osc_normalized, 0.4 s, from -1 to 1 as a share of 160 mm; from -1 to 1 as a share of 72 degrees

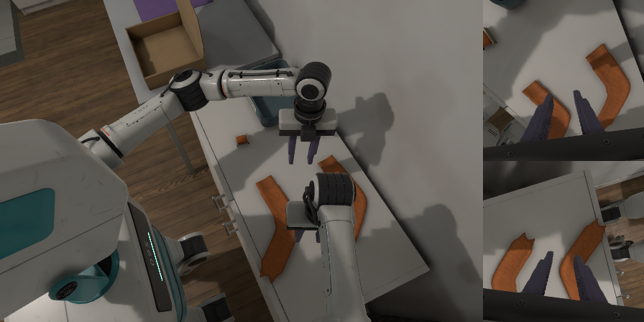R 472 -74 127, -4 -9 -100, -91 42 0, 40. L 555 118 127, -7 -19 -98, 90 -43 2, 39. Base. Camera 299 -148 855, 13 41 -90, 91 -40 -5

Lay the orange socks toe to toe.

[0.000, 0.000, 0.000, 0.000, 0.000, 0.000, 0.37, 0.000, 0.000, 0.000, 0.000, 0.000, 0.000, 0.38, 0.120, 0.000, 0.000]
